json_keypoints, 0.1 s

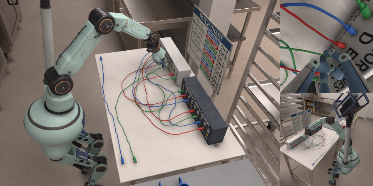R 600 176 57, 42 0 -91, 91 0 42, 16, tips 0 28 102, 7 -4 145, -11 -4 147. Base. Camera 131 -1050 1037, 18 71 -68, 97 -24 0
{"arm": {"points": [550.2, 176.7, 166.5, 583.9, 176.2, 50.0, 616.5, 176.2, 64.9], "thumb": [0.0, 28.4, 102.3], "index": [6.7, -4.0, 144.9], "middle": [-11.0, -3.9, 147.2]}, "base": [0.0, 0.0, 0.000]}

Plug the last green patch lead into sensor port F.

{"arm": {"points": [556.8, 176.4, 165.8, 591.4, 176.2, 49.6, 623.5, 176.1, 64.6], "thumb": [0.0, 28.4, 103.3], "index": [10.7, 15.0, 147.9], "middle": [0.8, -0.4, 143.7]}, "base": [0.2, 0.0, 0.000]}
